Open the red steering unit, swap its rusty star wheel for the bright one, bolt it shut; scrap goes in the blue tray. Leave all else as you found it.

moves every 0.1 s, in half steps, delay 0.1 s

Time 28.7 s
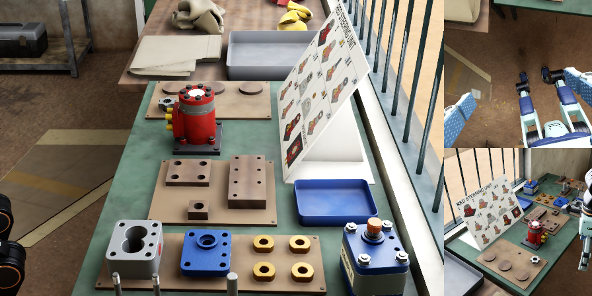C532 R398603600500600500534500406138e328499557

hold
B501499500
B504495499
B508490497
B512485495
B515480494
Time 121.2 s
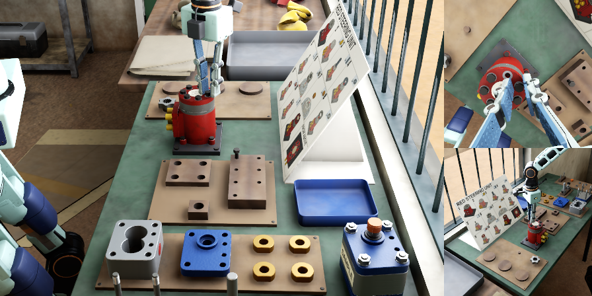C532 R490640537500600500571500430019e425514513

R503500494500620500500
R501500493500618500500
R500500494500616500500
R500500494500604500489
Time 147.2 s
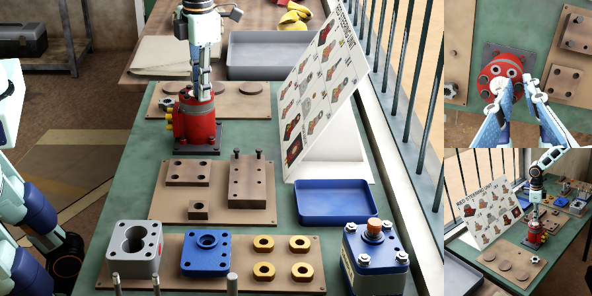C532 R485640532500600500523500403019e421511515

R500500494500618500500
R498502493500620500500
R497502494500620500500
R496500496500616500500
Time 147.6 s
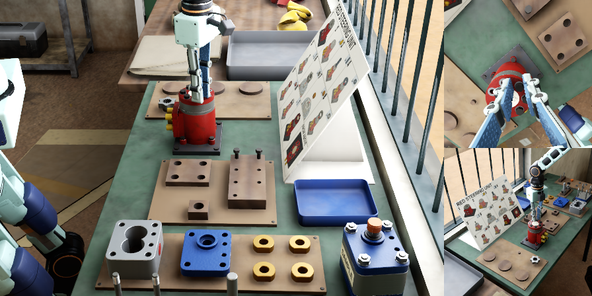C532 R485640531500600500438500421019e419511520

R493500496500618500500
R494500497500602500489
R500500500500518500500
R504500501500428500500
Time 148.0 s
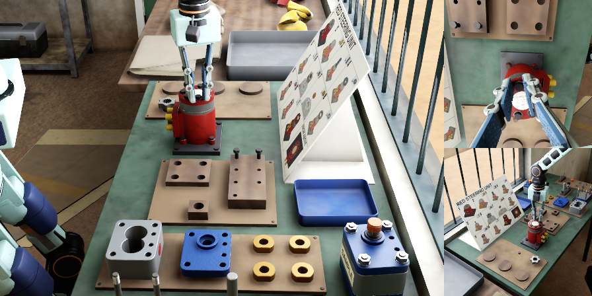C532 R484640530500600500408500460013e418512524

R507500501500390500500
R507500504500380500500
R506498505501380499495
R506498505501378499500
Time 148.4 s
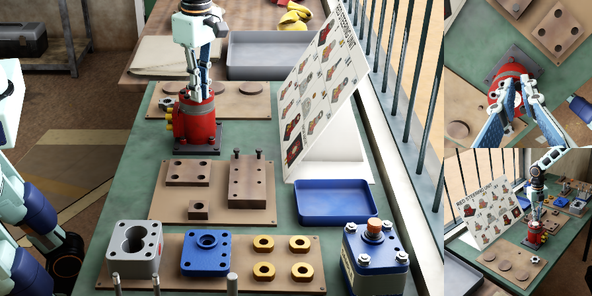C532 R485640531499600500462500407012e420511519

R504498507501380499500
R503498506501382499500
R502498507501382499500
R500498506501388499500
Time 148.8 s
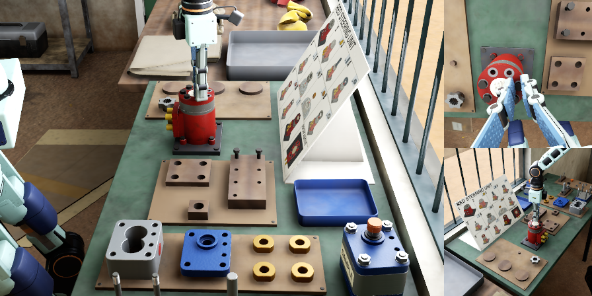C532 R485640532499600500548500412012e421511513

R502498504501428499500
hold
hold
hold
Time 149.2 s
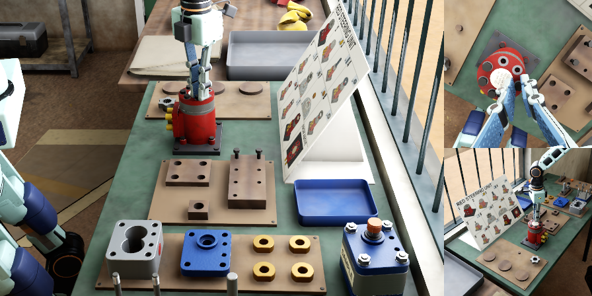C532 R484640533500600500573500432012e422511511

R506500500500550500510
R506500497500598500507
R506500497500618500500
R503500494500618500500
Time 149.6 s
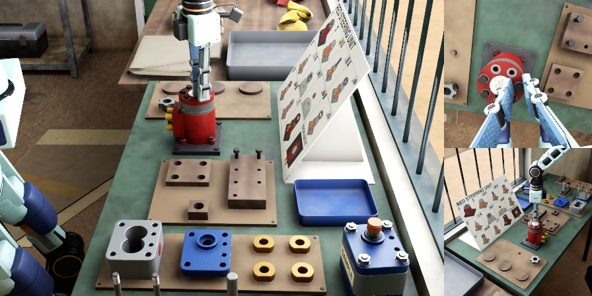C532 R485640532499600500513500401022e421511515

R498500493500620500500
R496500493500620500500
R497500494500618500500
R496500496499618501500
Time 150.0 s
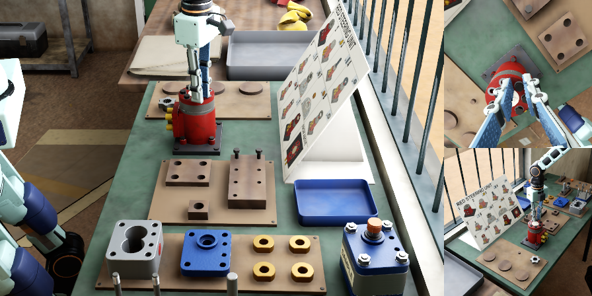C532 R485640531500600501430500429019e419511520

R494502497499618501500
R494500497500600500489
R499500499500518500500
R504500501500430500500
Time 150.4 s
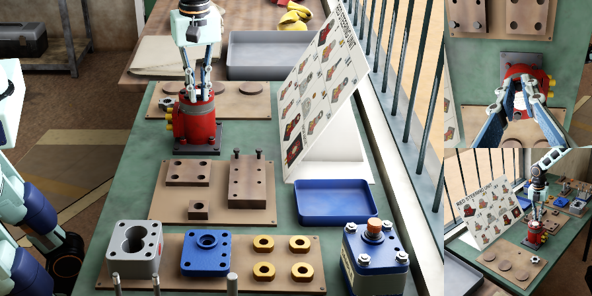C532 R484640530500600500405500468013e418512524

R506500503500388500500
R507498504501378499500
R506498505501382499495
R506498505501382499500
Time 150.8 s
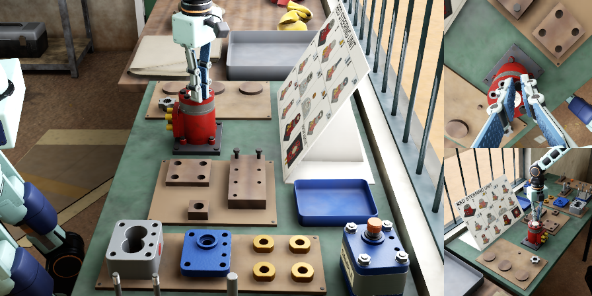C532 R485640531499600500473500404012e420511518

R504498507501380499500
R503498506501382499500
R502498507501380499500
R500498506501388499500
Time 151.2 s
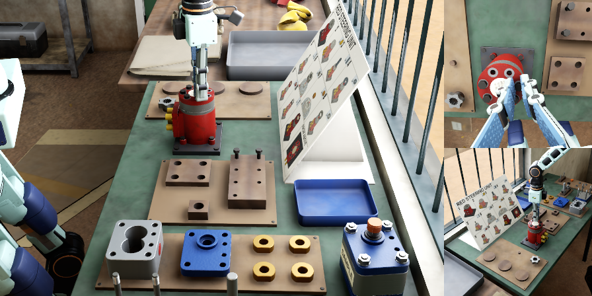C532 R485640533499600499557500418012e422511513

R502498504501430499500
R503498503501484499510
R506498500501546499507
R504500496500594500500
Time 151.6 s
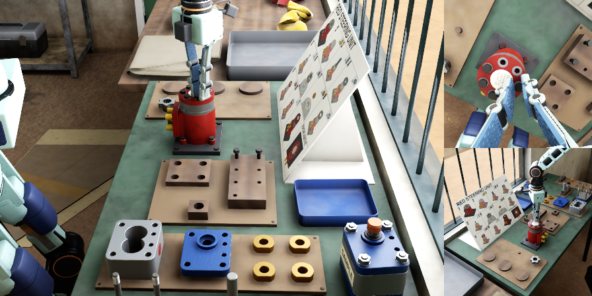C532 R485640533500600500562500422021e422511512

R501502496500616500500
R500502494500620500500
R498500493500620500500
R498500493500620500500
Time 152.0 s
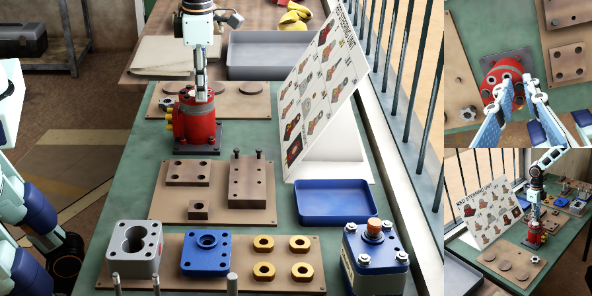C532 R485640531500600500468500405019e420511517

R497500494500618500500
R496500496500620500500
R493500496500620500500e487502534
R493502499500602500489
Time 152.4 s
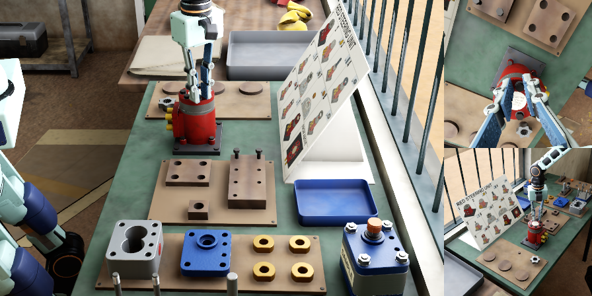C532 R485640530500600500410500456019e418512524

R499502501500518500500
R506500500500430500500
R507498501500388500500
R509498503500380500500
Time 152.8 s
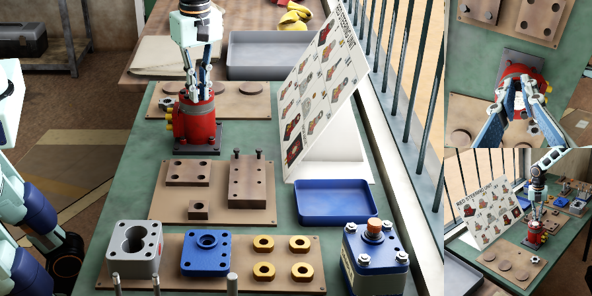C532 R485640531499600500434500425012e419512522

R507498504501378499495
R506498505501380499500
R506498505501380499500
R504498507501380499500
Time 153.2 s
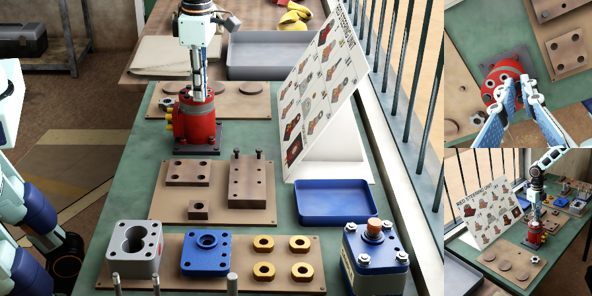C532 R485640532499600500517500401012e421512516

R503498506501380499500
R502498507501390499500
R503498506501428499500
R503498503501482499510
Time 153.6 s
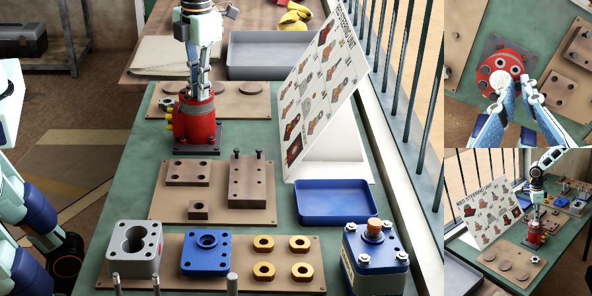C532 R484640533499600499571500430012e422511512

R506498500501544499507
R504500496500592500500
R504500496500612500500
R501500496500620500500
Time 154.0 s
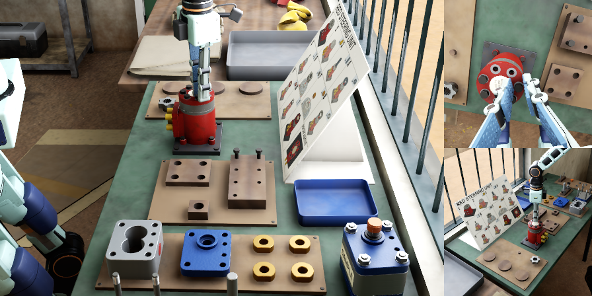C532 R485640532500600500523500403019e421511515

R498500493500618500500
R497500492500618500500
R497500494500616500500
R496500496500618500500
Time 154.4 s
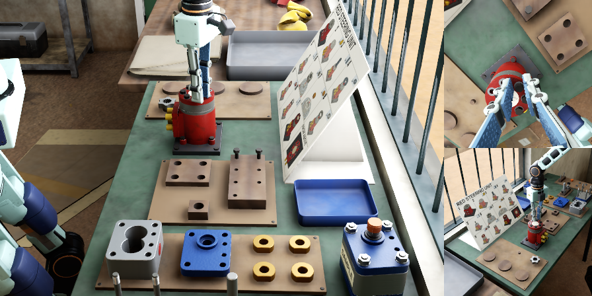C532 R485640530500600500430500429019e419511521

R494502497500618500500
R493502499500602500489
R499500499500518500500
R504498501500430500500
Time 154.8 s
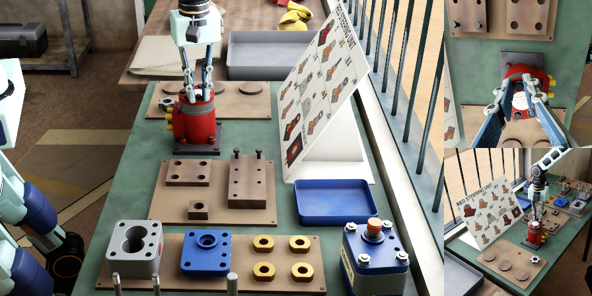C532 R484640530500600500405501468013e417512524

R507498501500388500500
R507498504500378500500
R507498504501378499495
R506498505501382499500
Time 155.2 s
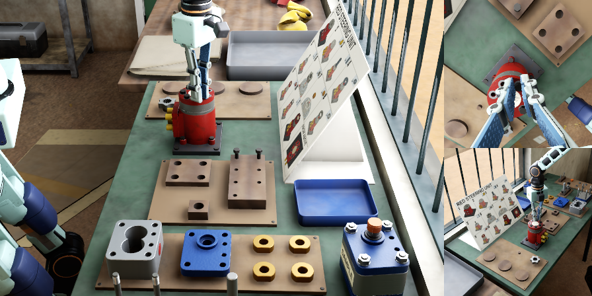C532 R485640531499600500463500407012e420511519

R504498507501382499500
R503498506501382499500
R502498507501382499500
R500498506501390499500
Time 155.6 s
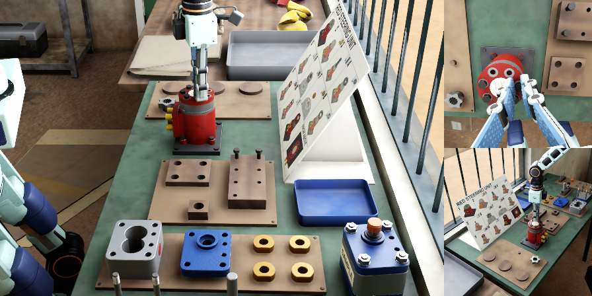C532 R485640532499600500549500413012e422511513

R502498504501430499500
hold
hold
hold
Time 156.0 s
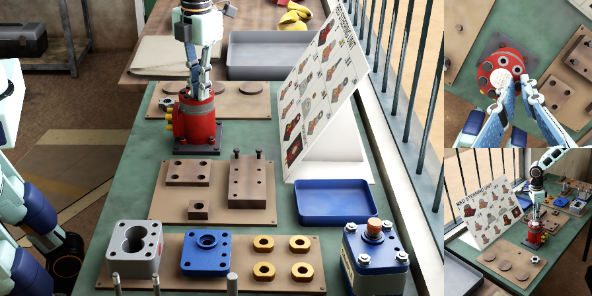C532 R484640533499600500573500432012e422511511

R506498500501550499510
R507498498501600499507
R505498494500618500500
R500500494500620500500
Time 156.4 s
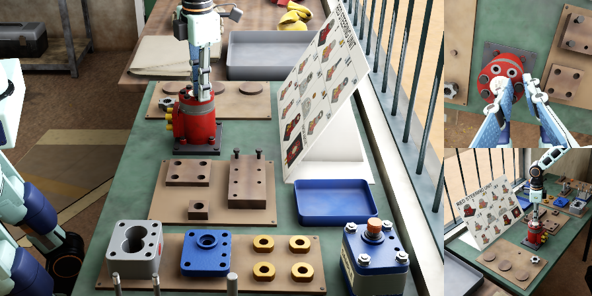C532 R485640532500600500523500403019e421511515

R500502494500618500500
R497500494500618500500
R497500494499618501500
R496500496499618501500
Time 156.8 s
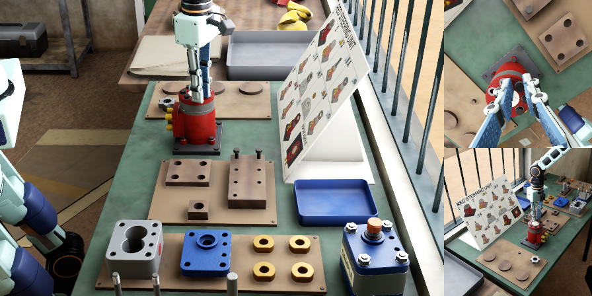C532 R485640531500600500430500428019e419511520

R494502497500620500500
R494502497500602500489
R499500499500520500500
R504500501500430500500
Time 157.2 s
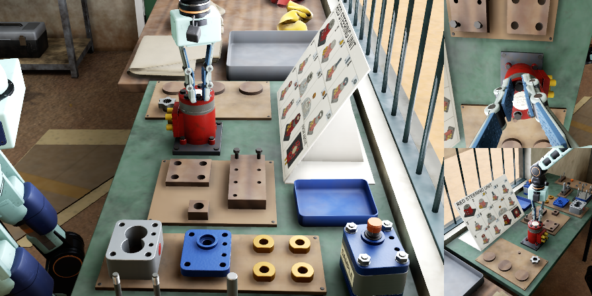C532 R484640530500600500408500460013e418512524

R506498503500388500500
R507498504501382499500
R506498505501380499495
R506498505501382499500
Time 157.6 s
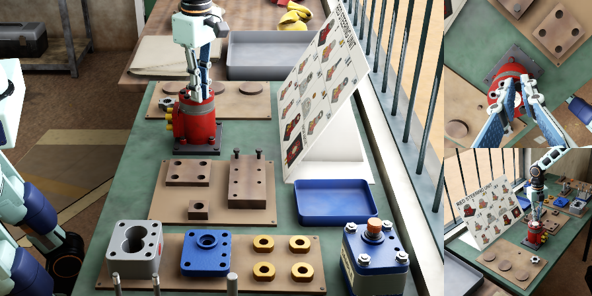C532 R485640531499600500473500404012e420511519

R504498507501382499500
R502498507501380499500
R502498507501384499500
R500498506501390499500
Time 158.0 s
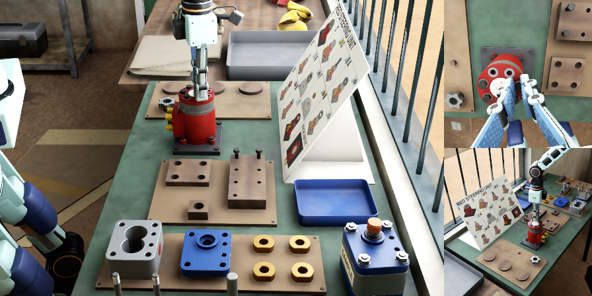C532 R485640533500600499558500418012e422511513

R502498504501430499500
R503498503501486499510
R504498498500546500507
R504500496500594500500
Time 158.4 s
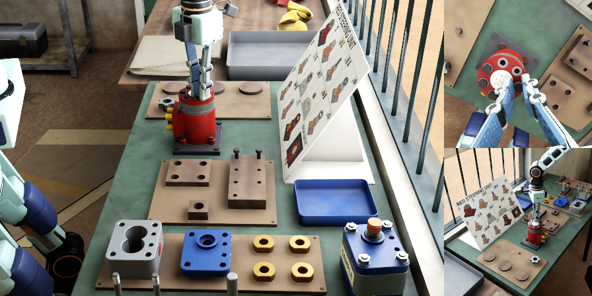C532 R485640533500600500554500416019e422511512

R501502496500614500500
R500502494500618500500
R498500493500618500500
R498500493500616500500
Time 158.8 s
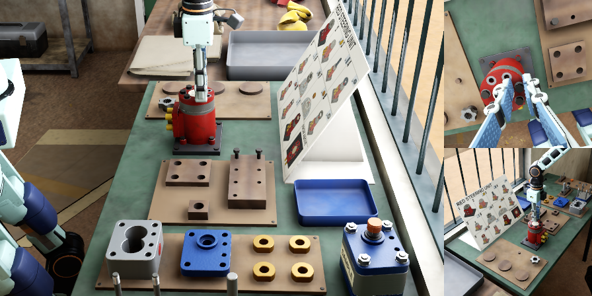C532 R485640531500600500478500402019e420511518

R497500494500616500500
R496500496500620500500
R494500497500618500500
R493502499501602501489
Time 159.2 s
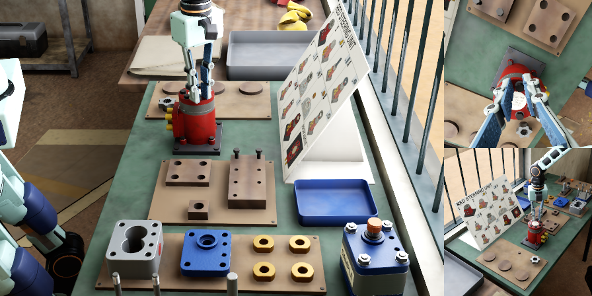C532 R485640530500600500411500455019e418511523

R497502500500520500500
R503500500500430500500
R507498501500390500500
R507498504500382500500
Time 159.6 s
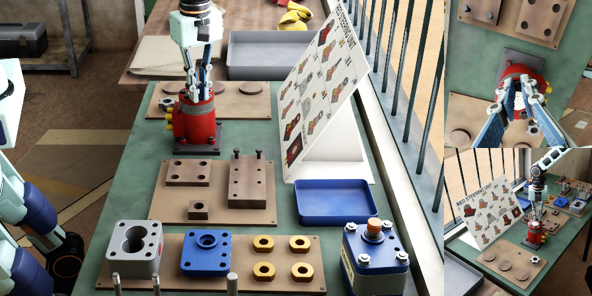C532 R484640531500600500425500433012e419511521

R507498504501378499495
R506498505501382499500
R504498507501380499500
R504498507501380499500
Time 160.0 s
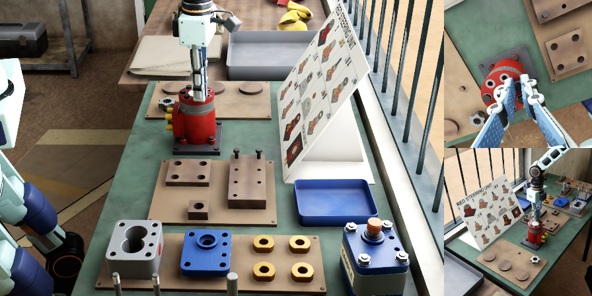C532 R485640532499600500517500402012e421511516

R502498507501380499500
R502498507501390499500
R502498504501432499500
R503498503501484499510
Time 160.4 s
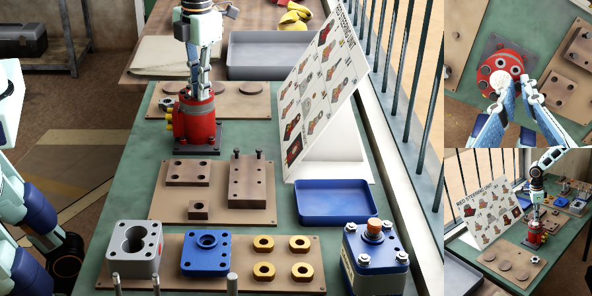C532 R484640533499600499572500430012e422511511

R506498500501546499507
R504500496500594500500
R501500496500614500500
R501500496500620500500
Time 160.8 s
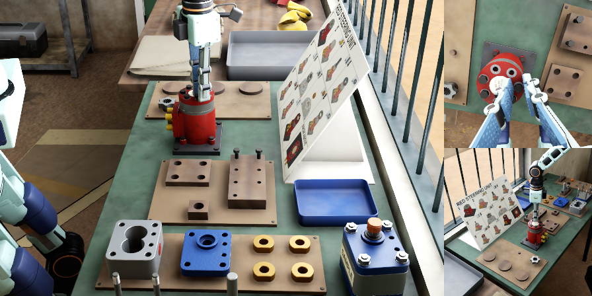C532 R485640532500600500524500403019e421511515

R500500494500620500500
R498500493500620500500
R496502493500618500500
R494502495500620500500
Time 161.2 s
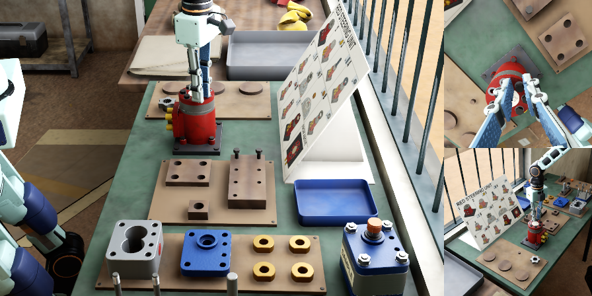C532 R485640530500600500430500429019e419511520

R494500497500620500500
R494500497500602500490
R499500499500518500500
R504500501500430500500
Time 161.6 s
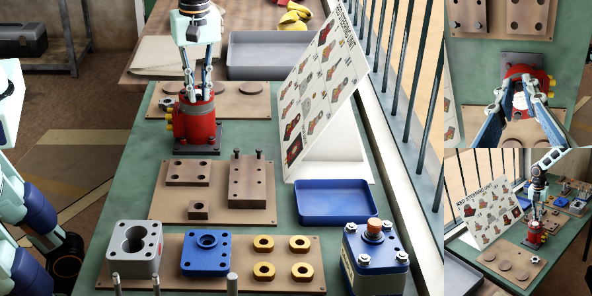C532 R484640530500600500408500461012e418511524

R507500504500388500494
R506500505500378500500
R506500505500380500500
R504498507501382499500
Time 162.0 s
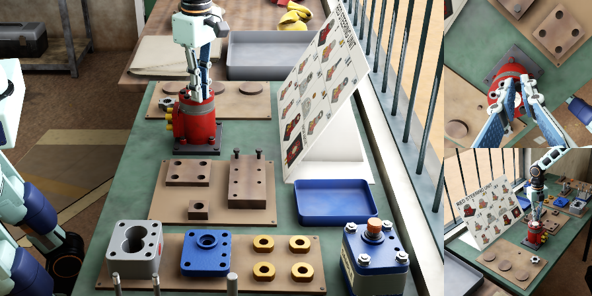C532 R485640531500600500474499404012e420511518

R503498506501380499500
R502498507501382499500
R500498506501382499500
R500498506500392500500
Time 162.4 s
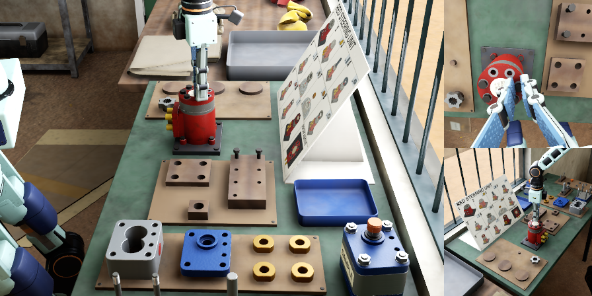C532 R485640533500600500549500413012e421511513

R500498503500430500500
hold
hold
R503500500501500499504
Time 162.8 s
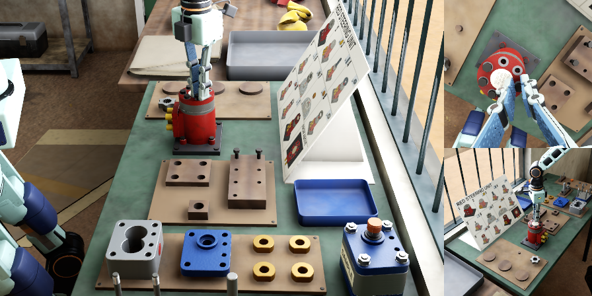C532 R485640533500600499573500432012e422511511

hold
hold
R504500498500550500510
R506500497500596500507
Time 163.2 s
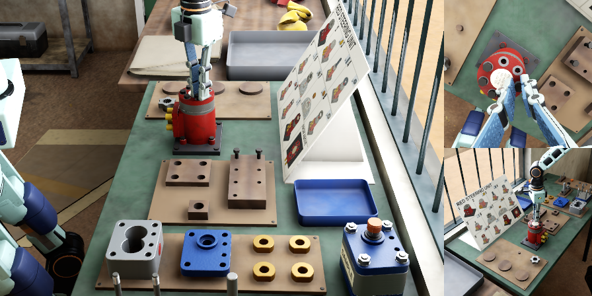C532 R485640533500600500564500423018e422511512

R501500496501614501500
R500500494500614500500
R498500493500616500500
R497500494500612500500
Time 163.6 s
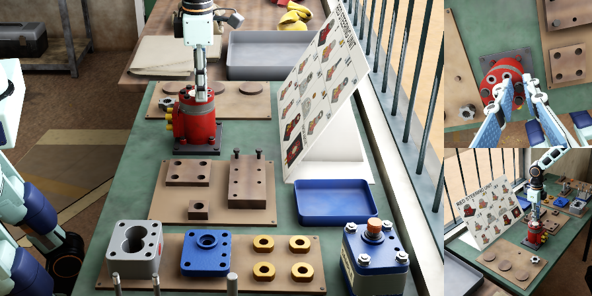C532 R485640531500600500473500404019e420511517

R497500494500614500500
R497500494500614500500
R496502496499612501500e490504534
R494502497500604503488
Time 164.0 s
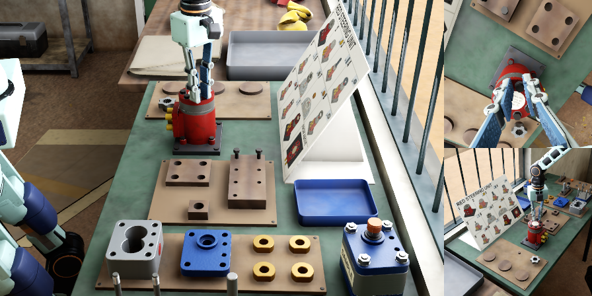C532 R485640530500600500410500456019e418512523

R496500499500564500500
R499500499500516500500
R504498501500456500500
R506498503500410500500
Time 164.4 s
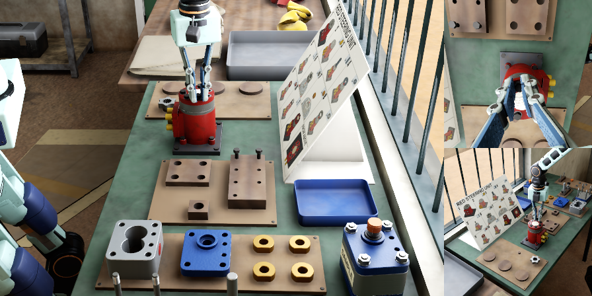C532 R484640530500600500412500453012e418512524

R507498504501390499500
R507498504501386499500
R506498505501388499500
R504498507501384499500
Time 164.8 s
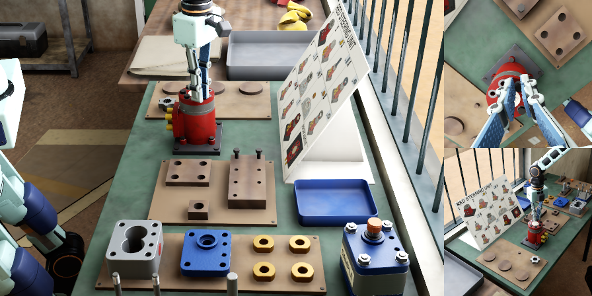C532 R485640531499600500468500405012e420512519

R503500506501386499500
R502500507501386499500
R500500506501388499500
R500498506501396499500
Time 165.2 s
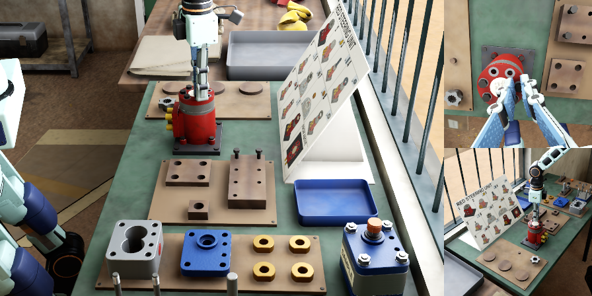C532 R485640533500600500551500414012e421511513

R500494503500434500500
R501490501500476500500
R501492501
hold
